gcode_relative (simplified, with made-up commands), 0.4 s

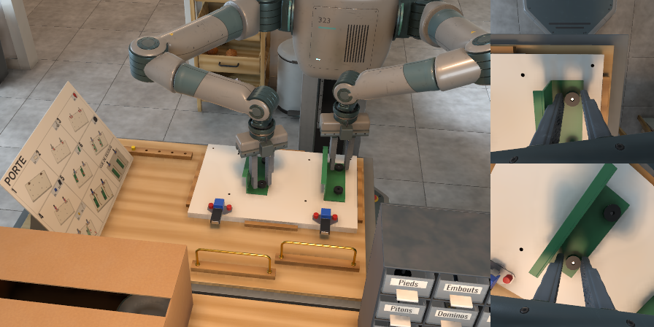R 526 -196 854, 0 0 -100, -45 89 0, 30. L 426 16 853, 0 0 -100, -15 99 0, 30. Base. Camera 1725 -68 1935, -76 -11 -65, -13 99 -1

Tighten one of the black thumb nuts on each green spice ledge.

T1 G91 G1 X0.0 Y-0.1 Z0.0 A0.2 B0.1 C12.0 S0.0
T2 G91 G1 X-0.1 Y0.2 Z0.2 A0.3 B0.0 C12.0 S0.0
